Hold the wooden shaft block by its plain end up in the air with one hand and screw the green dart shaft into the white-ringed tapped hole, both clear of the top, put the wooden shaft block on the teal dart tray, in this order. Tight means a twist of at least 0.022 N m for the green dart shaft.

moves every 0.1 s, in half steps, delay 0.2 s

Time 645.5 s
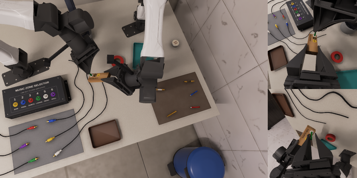C571 R467674321547583471456551574017 L481668317426567506526520594033

R500496500499498496493
hold
hold
R500500500497500499496
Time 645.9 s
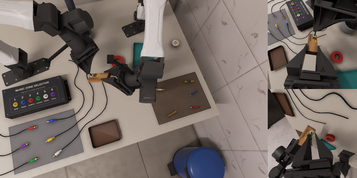C571 R467673321548583471456552573010 L481668317426567506526520594033

hold
R499502503500498500497
hold
hold
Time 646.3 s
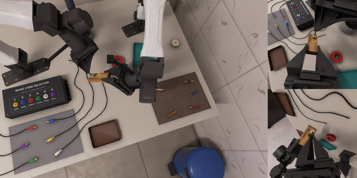C571 R467673321548582470456552573004 L481668317426567506526520594033

R499502503502502499504
R498506501515524494500
R498508501533552487500
R499502503551578476500
R497496503560594467500
